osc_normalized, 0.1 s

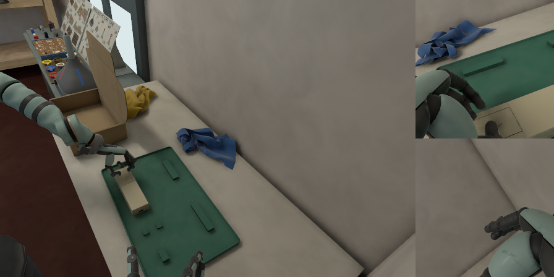R 456 -60 290, 33 93 -15, 94 -33 -1, 81, tips 13 -10 103, 18 89 104, 3 90 105. L 381 344 47, 16 -48 -86, -92 -39 5, 9, tips 15 -25 90, 14 -57 91, 6 -36 62. Base. Camera 440 -245 678, 25 72 -64, 96 -27 7

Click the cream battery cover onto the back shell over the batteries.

[0.000, 0.000, 0.000, 0.000, 0.000, 0.000, -1.00, 0.000, 0.000, 0.000, 0.000, 0.000, 0.000, 0.000, 0.000, 0.000, 0.000, 0.000, 0.008, 0.000, 0.000, 0.000, 0.81, -0.007, -0.004, -0.001, 0.000, 0.000, 0.000, 0.000, 0.000, 0.000, 0.000, 0.000, 0.000]
